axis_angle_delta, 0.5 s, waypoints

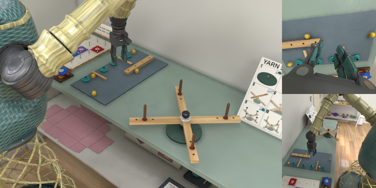R 652 125 122, 0 -1 -100, -99 17 0, 41. Base. Camera -237 -1224 1109, 49 63 -60, 80 -60 2

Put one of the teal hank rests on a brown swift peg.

position: 4.2 11.6 -5.6; rotation: 0.07 -0.02 1.00 7.2
base: 0.0 0.0 0.0
